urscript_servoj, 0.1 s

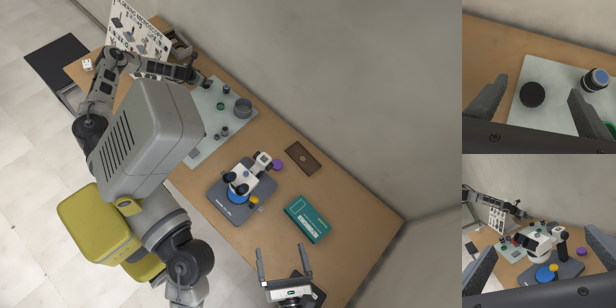R joints 122 140 -113 122 -29 73 -77, 253 -347 360, 55 83 -7, 83 -56 -1, 110. L joints 82 54 -122 70 -138 17 71, 608 433 90, 70 7 -71, 11 -99 0, 76. Torso joints 454. Base. Camera 45 -296 1170, 33 28 -90, 75 -65 7
servoj([2.1255, 2.4506, -1.9775, 2.1285, -0.5056, 1.2730, -1.3408]) # right
rq_move(0) # right
servoj([1.4327, 0.9494, -2.1284, 1.2296, -2.4032, 0.2943, 1.2398]) # left
rq_move(79) # left
set_torso([0.454])
set_base([0.000, 0.000, 0.0000])

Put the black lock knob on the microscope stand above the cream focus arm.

servoj([2.1258, 2.4513, -1.9791, 2.1279, -0.5060, 1.2737, -1.3423]) # right
servoj([1.3933, 0.9228, -2.1164, 1.1742, -2.4115, 0.2666, 1.2511]) # left
set_base([0.000, 0.000, -0.0001])
